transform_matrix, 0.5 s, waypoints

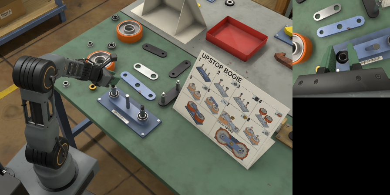R 495 11 153, 65 -30 -70, -43 -90 0, 28. Base. Camera -301 -586 1229, 55 30 -78, 48 -88 0
matrix: 0.634 -0.426 0.645 0.495 -0.299 -0.905 -0.304 0.011 0.713 0.000 -0.701 0.153; gripper: 0.028
base: 0.000 0.000 0.000

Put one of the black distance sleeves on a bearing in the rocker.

matrix: 0.634 -0.426 0.645 0.495 -0.298 -0.905 -0.304 0.013 0.713 0.000 -0.701 0.140; gripper: 0.016
